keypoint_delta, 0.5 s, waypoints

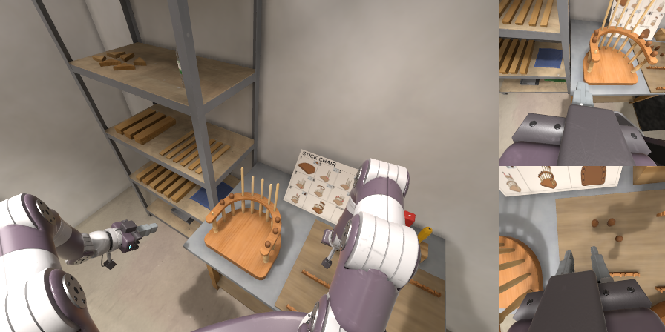R 326 822 429, 18 91 39, 91 0 -42, 34. L -341 703 423, 53 57 63, 75 3 -66, 0. Base. Camera 1777, 0 69 73, 100 0 0

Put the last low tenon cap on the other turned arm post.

R609611475536501497518500470 L501500500503500498497500504 B500500500
